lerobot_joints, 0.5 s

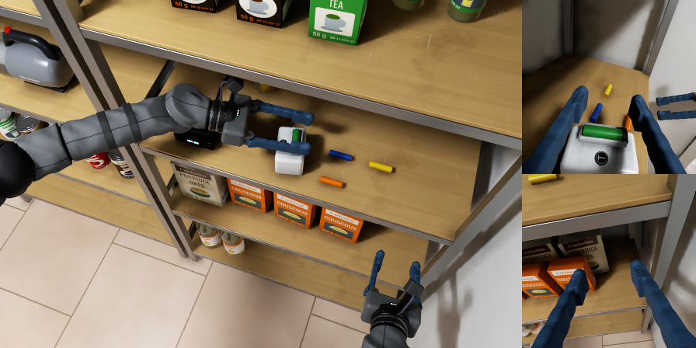R joints 46 55 -80 91 -3 -28 -87, 668 -301 778, 84 20 -50, 23 -97 0, 57. L joints 59 21 -67 57 -51 37 -93, 751 -19 942, 43 -88 -21, -90 -44 0, 56. Camera 280 -268 1722, 39 30 -87, 55 -83 -4
{"right_j1.pos": 46.3, "right_j2.pos": 54.7, "right_j3.pos": -80.4, "right_j4.pos": 91.2, "right_j5.pos": -3.1, "right_j6.pos": -28.0, "right_j7.pos": -86.8, "right_grip.pos": 46, "left_j1.pos": 59.4, "left_j2.pos": 21.4, "left_j3.pos": -66.8, "left_j4.pos": 57.2, "left_j5.pos": -51.2, "left_j6.pos": 37.1, "left_j7.pos": -92.7, "left_grip.pos": 45}

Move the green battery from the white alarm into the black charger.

{"right_j1.pos": 46.3, "right_j2.pos": 54.7, "right_j3.pos": -80.4, "right_j4.pos": 91.2, "right_j5.pos": -3.1, "right_j6.pos": -28.0, "right_j7.pos": -86.8, "right_grip.pos": 46, "left_j1.pos": 58.4, "left_j2.pos": 20.0, "left_j3.pos": -65.8, "left_j4.pos": 54.3, "left_j5.pos": -51.0, "left_j6.pos": 39.2, "left_j7.pos": -96.2, "left_grip.pos": 45}
